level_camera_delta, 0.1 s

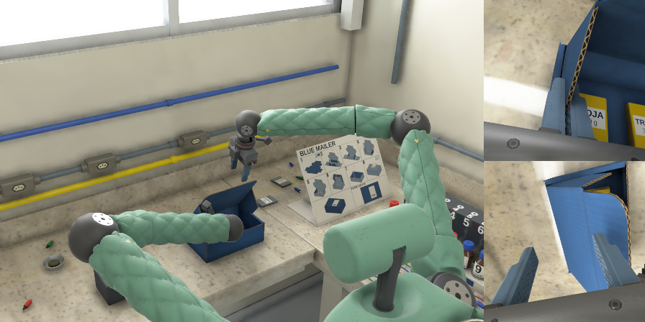R -3 850 1617, -15 97 22, 54 26 -80, 60. L -132 1007 1501, -49 49 73, 83 0 56, 2. Base. Camera 1121, 0 45 89, 100 -1 0

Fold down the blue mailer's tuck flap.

R507509489500500500500 L499501500500500500498 B500500500
